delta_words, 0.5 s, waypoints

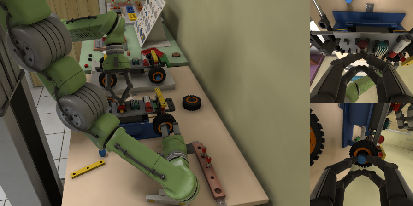R 54 574 644, -4 18 98, -25 -95 17, 18, tips 18 -16 146, 18 17 146, -18 7 143, -18 -5 142. L -119 497 719, 10 82 -56, 98 -1 17, 0, tips 18 7 147, 18 -4 144, -18 -5 147, -18 7 147. Base. Camera 670, 0 58 81, 100 0 0

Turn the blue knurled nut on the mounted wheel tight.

R left 4 down 18 near 2 tipnear 4 cw 8 tipleft 59 close 16t500513495i500478491m500492496r500509495 L down 11 away 1 tipaway 0t500495497i500508499m500510495r500490495 B500500500
